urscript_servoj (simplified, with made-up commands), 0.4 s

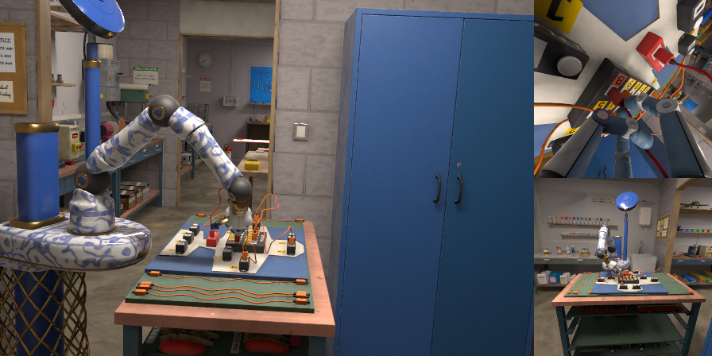R joints -3 42 8 98 44 62 -137, 470 233 96, -29 64 -71, -34 63 70, 16, tips 0 27 100, 10 5 140, -9 4 140. Torso joints 573. Base. Camera 1150 -1338 555, -34 93 -15, 93 35 4
servoj([-0.0505, 0.7339, 0.1316, 1.7133, 0.7637, 1.0839, -2.3851])
rq_move(226)
set_thumb([0.000, 0.027, 0.100])
set_index([0.010, 0.005, 0.140])
set_middle([-0.009, 0.004, 0.140])
set_torso([0.573])
set_base([0.000, 0.000, 0.0000])

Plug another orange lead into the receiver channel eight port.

servoj([-0.0500, 0.7351, 0.1316, 1.7122, 0.7628, 1.0839, -2.3854])
rq_move(193)
set_thumb([0.000, 0.028, 0.099])
set_index([0.020, 0.011, 0.144])
set_middle([-0.020, 0.011, 0.144])
set_base([0.000, 0.000, 0.0001])
